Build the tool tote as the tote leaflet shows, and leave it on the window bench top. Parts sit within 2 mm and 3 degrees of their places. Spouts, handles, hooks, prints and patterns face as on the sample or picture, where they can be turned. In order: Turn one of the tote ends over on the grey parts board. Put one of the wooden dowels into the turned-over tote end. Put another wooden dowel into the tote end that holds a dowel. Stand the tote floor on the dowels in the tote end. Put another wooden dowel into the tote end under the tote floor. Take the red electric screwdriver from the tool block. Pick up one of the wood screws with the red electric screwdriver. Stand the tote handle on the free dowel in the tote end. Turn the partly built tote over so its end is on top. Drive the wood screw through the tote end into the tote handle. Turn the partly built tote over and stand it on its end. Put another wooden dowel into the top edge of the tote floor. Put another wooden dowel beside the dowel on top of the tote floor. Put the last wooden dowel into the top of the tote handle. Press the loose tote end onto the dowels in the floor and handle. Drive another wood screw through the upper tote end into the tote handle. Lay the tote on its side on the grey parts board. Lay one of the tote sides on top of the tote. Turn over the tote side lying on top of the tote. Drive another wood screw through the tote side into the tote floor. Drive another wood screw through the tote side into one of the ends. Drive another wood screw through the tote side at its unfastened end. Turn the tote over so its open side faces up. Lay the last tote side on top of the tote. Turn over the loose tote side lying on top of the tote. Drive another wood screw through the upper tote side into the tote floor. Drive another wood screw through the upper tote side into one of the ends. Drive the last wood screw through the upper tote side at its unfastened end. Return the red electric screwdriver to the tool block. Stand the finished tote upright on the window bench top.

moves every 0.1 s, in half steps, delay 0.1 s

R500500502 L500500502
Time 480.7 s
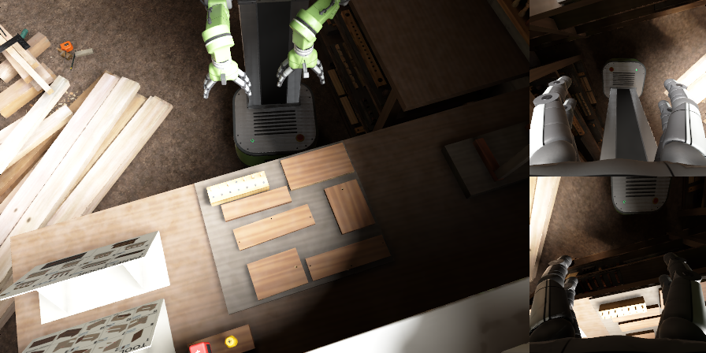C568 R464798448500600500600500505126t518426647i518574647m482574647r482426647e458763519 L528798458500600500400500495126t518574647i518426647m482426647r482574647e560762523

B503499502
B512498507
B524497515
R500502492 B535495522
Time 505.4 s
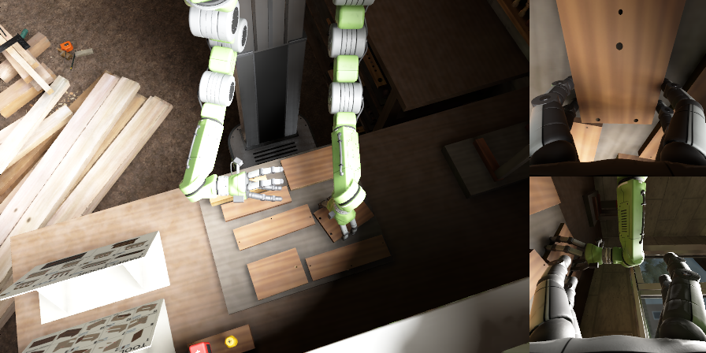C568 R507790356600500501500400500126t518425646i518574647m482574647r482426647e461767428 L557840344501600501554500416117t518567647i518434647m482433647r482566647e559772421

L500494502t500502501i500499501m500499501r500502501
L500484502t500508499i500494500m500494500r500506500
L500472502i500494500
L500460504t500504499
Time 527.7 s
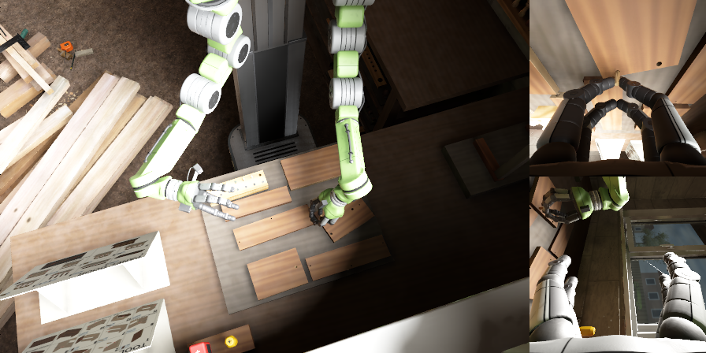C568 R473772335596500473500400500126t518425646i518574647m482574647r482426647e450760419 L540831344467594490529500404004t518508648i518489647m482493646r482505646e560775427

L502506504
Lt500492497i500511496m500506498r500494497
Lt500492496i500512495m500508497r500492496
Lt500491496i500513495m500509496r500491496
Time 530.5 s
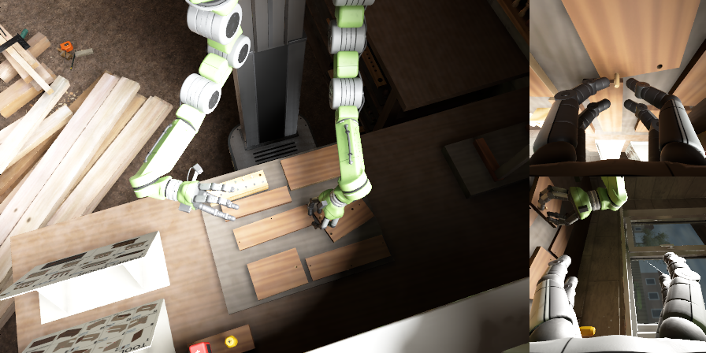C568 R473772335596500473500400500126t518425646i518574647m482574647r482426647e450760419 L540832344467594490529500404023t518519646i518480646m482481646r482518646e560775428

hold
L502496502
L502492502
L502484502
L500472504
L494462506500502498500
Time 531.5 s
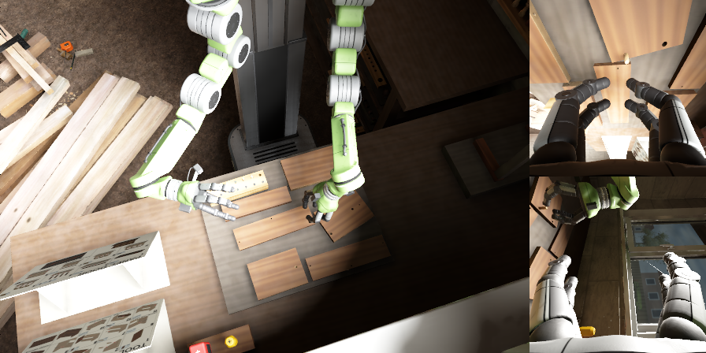C568 R473772335596500473500400500126t518425646i518574647m482574647r482426647e450760419 L533822348470595492523499403022t518519646i518481646m482481646r482519646e558773429

L401488558502528490500
L399488558504530492500
L399492558504530496500
L401494558504528500500
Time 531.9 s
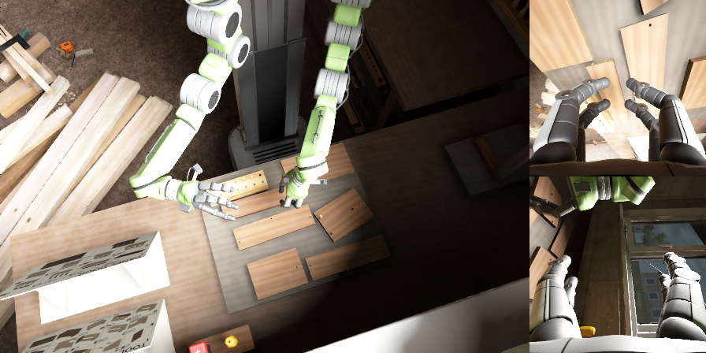C568 R473772336596500473500400500126t518425646i518574647m482574647r482426647e450760419 L512820360477597499502500400022t518519646i518481646m482481646r482519646e549773433

L403500562504528504500
L407504562504528508500
L419508561502526510500
L433512555502524512500
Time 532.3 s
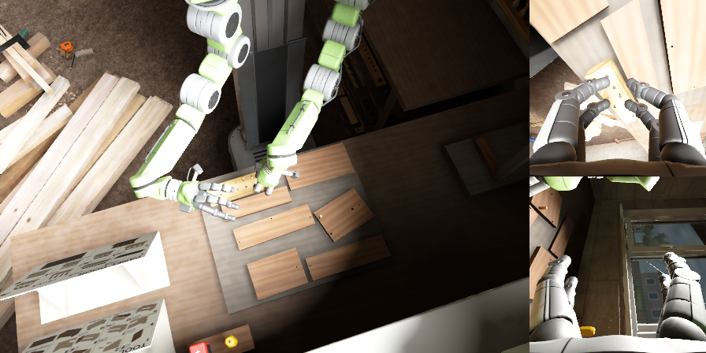C568 R473772335596500473500400500126t518425646i518574647m482574647r482426647e450760419 L494820371475597506484502401022t518519646i518481646m482481646r482519646e542773436

L451514545502520512500
L467512535502514510500
L484508524500508508500
L492504514
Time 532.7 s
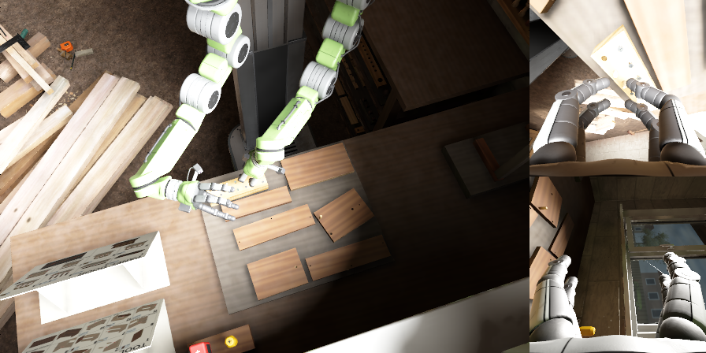C568 R473772336596500473500400500126t518425646i518574647m482574647r482426647e450760419 L482823381469594511469501405022t518519646i518481646m482481646r482519646e540775440

L498502506
hold
hold
hold
hold
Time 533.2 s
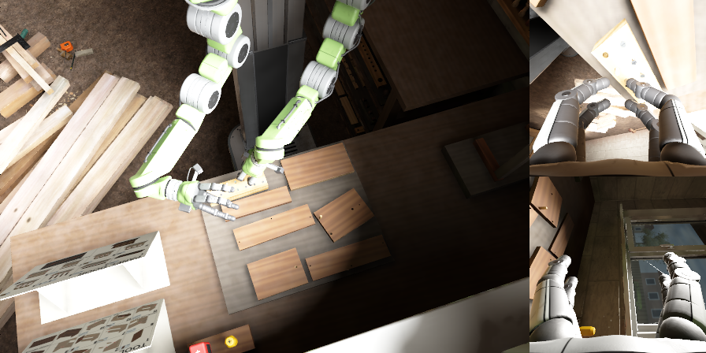C568 R473772335596500473500400500126t518425646i518574647m482574647r482426647e450760419 L481824382468594511468500405022t518519646i518481646m482481646r482519646e540776441

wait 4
L502502502
L502508502
L502514502
L502516502
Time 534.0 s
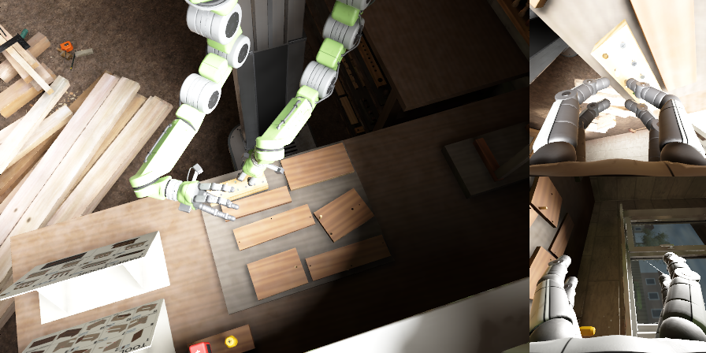C568 R473772336596500473500400500126t518425646i518574647m482574647r482426647e450760419 L481824382468594511468500405022t518519646i518481646m482481646r482519646e540776441

L502516502
L502516502
L502512504
L502506504
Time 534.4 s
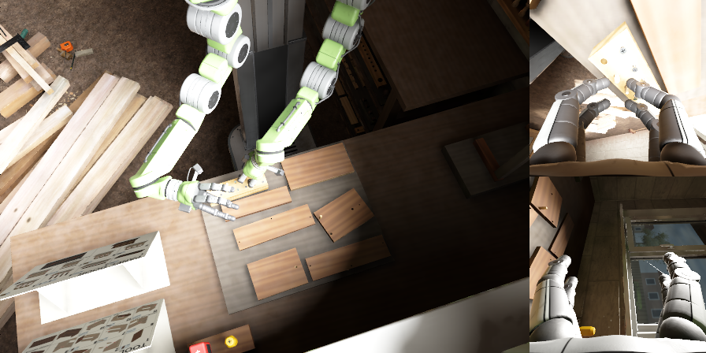C568 R473772335596500473500400500126t518425646i518574647m482574647r482426647e450760419 L481828382468594511468500405022t518519646i518481646m482481646r482519646e540777441

L500502502
hold
hold
hold
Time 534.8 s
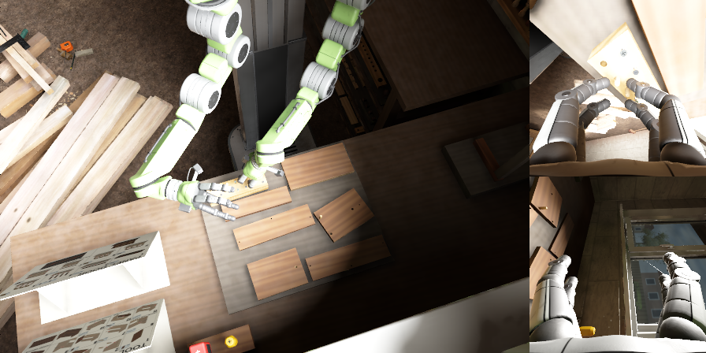C568 R473772335596500473500400500126t518425646i518574647m482574647r482426647e450760419 L481829382468594511468500405022t518519646i518481646m482481646r482519646e540778442

Lt500495500i500504500m500504500r500496500
hold
Li500504500r500496500
Lt500495500i500504500m500504500r500496500
Li500504500m500504500r500496500
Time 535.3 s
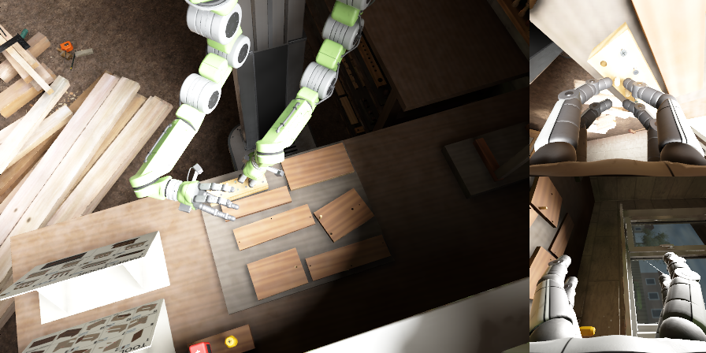C568 R473772335596500473500400500126t518425646i518574647m482574647r482426647e450760419 L481829382468594511468500405013t518514646i518485646m482485646r482515646e540778442

Lt500495500i500504500m500504500r500496500
Lt500495500i500505500m500504500r500496500
Lt500495500i500505500m500504500r500496500
Lt500501500i500500499m500504500r500496500
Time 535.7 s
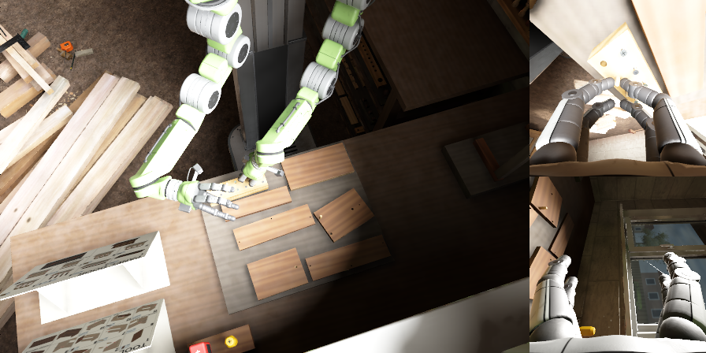C568 R473772335596500473500400500126t518425646i518574647m482574647r482426647e450760419 L481829382468594511468500405005t518509647i518488647m482489646r482511646e540778442

Li500500499m500504500r500495500
Lm500504500r500495500
Lt501497499i500503499m500501499r500499499
Lt500493498i500508498m500505497r500495497
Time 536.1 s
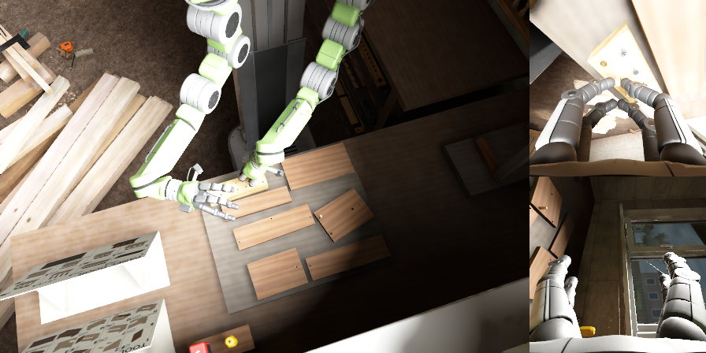C568 R473772335596500473500400500126t518425646i518574647m482574647r482426647e450760419 L481829382468594511468500405007t518511647i518488646m482493647r482507647e540778442

Lt500490496i500513495m500510494r500490494
L502496502t500490496i500514494m500512494r500488494
L502492502i500514494m500511495r500489495
L502484504
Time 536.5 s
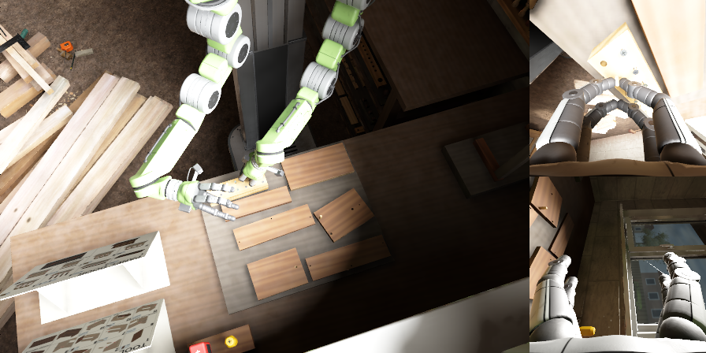C568 R473772335596500473500400500126t518425646i518574647m482574647r482426647e450760419 L481829382468594511468500405003t518508646i518489646m482494645r482505645e540778442

L502474504500502502500
L502464502
L504456500500500500500
L514454492502496498500
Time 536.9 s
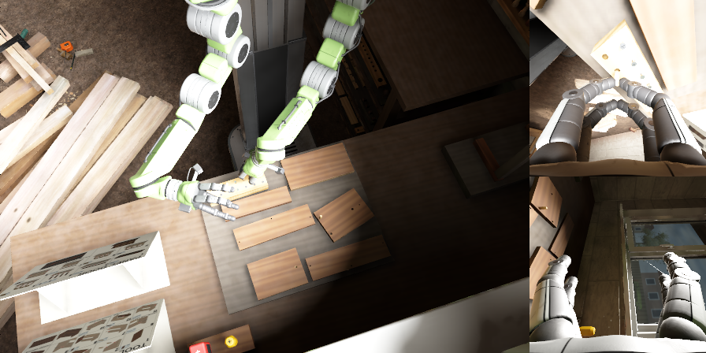C568 R473772336596500473500400500126t518425646i518574647m482574647r482426647e450760419 L481823382467594511468500405003t518508646i518489646m482494645r482505645e540776441

L532454477500490494500
L553458457500482492500
L573466439500472488500
L585476428498466488500
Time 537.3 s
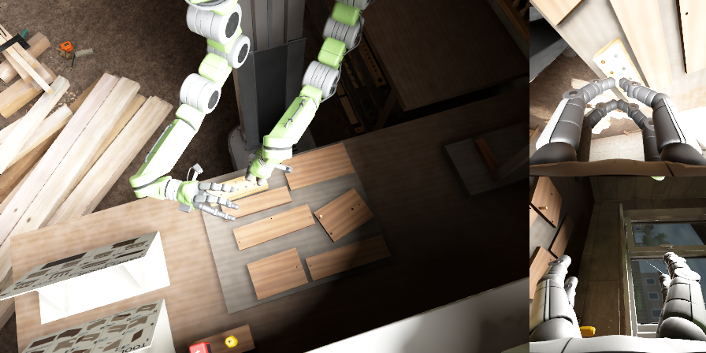C568 R473772336596500473500400500126t518425646i518574647m482574647r482426647e450760419 L489814375470595508477501403003t518508646i518489646m482494645r482505645e541772438

L589482422496462488500
L591492420496458492500
L591504422494456496500
L591516426494458500500
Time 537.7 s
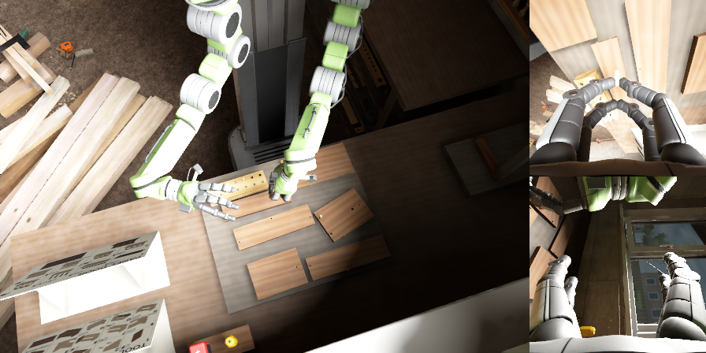C568 R473772335596500473500400500126t518425646i518574647m482574647r482426647e450760419 L506812360476597500502501400003t518508646i518489646m482494645r482505645e545768431

L593524430494460502500
L593532434494462506500
L591538440496464508500
L583540447496470508500
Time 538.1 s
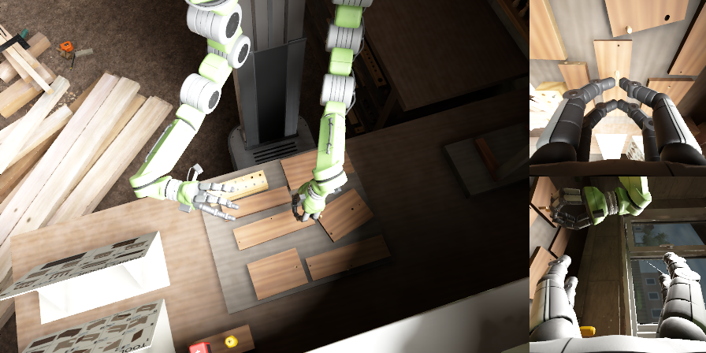C568 R473772335596500473500400500126t518425646i518574647m482574647r482426647e450760419 L528818342475596490534499406003t518508646i518489646m482494645r482505645e552769425

L571536457496476506500
L559530469496482506500
L546524477498488504500
L536520483498492504500
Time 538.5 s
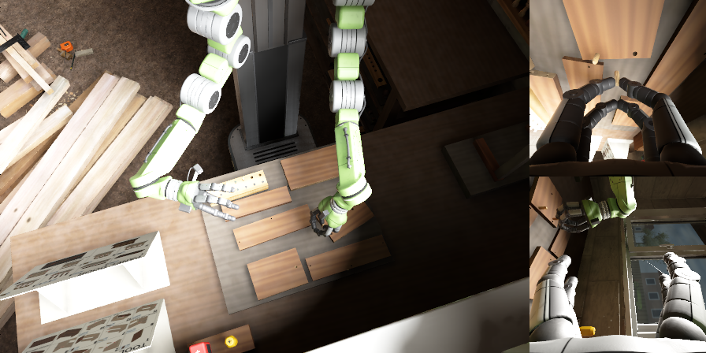C568 R473772335596500473500400500126t518425646i518574647m482574647r482426647e450760419 L542825333472595484549500413003t518508646i518489646m482494645r482505645e559769421

L532516485498494502500
L526514490498494502500
L518508492
L510504498
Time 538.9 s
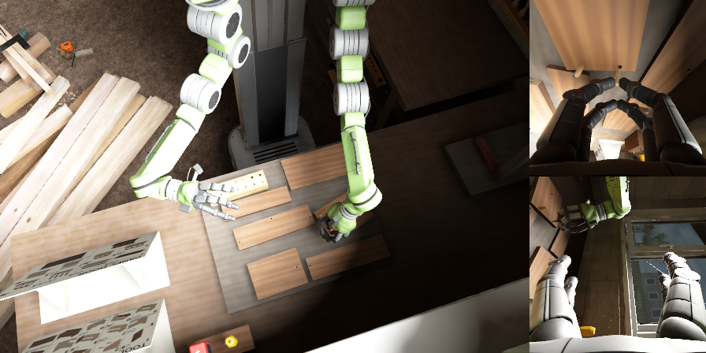C568 R473772335596500473500400500126t518425646i518574647m482574647r482426647e450760419 L548829330471594482553500415003t518508646i518489646m482494645r482505645e562768418

L504500500500498500500
hold
hold
hold
hold
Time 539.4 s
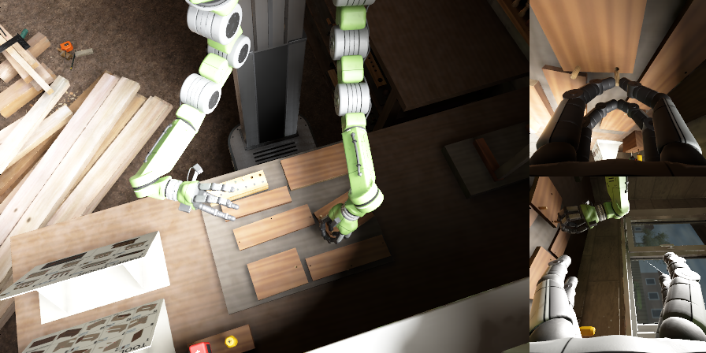C568 R473772335596500473500400500126t518425646i518574647m482574647r482426647e450760419 L548829329471594482554500416003t518508646i518489646m482494645r482505645e563768418

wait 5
L502500504
L502502504
L504504504
L502506502i501514493
L502508502i501514493
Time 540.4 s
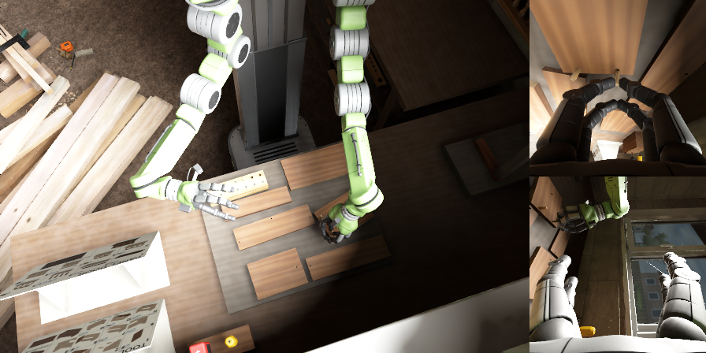C568 R473772335596500473500400500126t518425646i518574647m482574647r482426647e450760419 L549830329471594482553500416003t518508646i518489646m482494645r482505645e563768418

L500508502i501514494
L502506504i501513494
L502504504i501513494
L502504502i501513494
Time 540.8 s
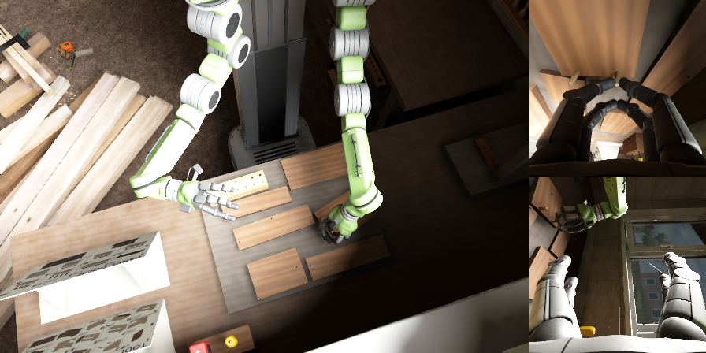C568 R473772335596500473500400500126t518425646i518574647m482574647r482426647e450760419 L549831329471594482553500415003t518508647i518490646m482494645r482505645e563768418

Li501514494
Li501513494
Lt500492496i501514494
Li502514494
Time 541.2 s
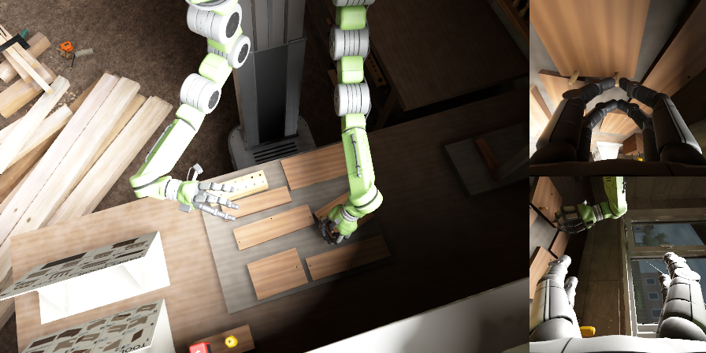C568 R473772336596500473500400500126t518425646i518574647m482574647r482426647e450760419 L549832329471594482554500416003t518508646i518489646m482494645r482505645e563768417

Li502514494
Li502514494
Li502514494
Li502514494
